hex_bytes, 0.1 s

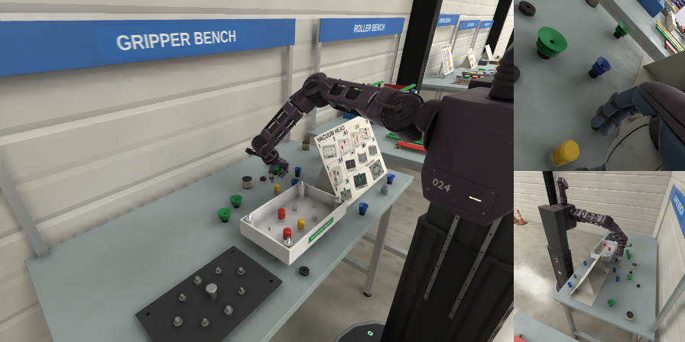R 67 551 969, 0 100 0, 68 0 73, 41, tips 13 13 104, 20 66 105, 6 66 105, -8 33 55, -18 32 50. Base. Camera 635, -1 47 88, 100 3 0

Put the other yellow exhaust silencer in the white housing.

80581B80E8077F78477DC800800800800800800800800800800800800800800800800800800
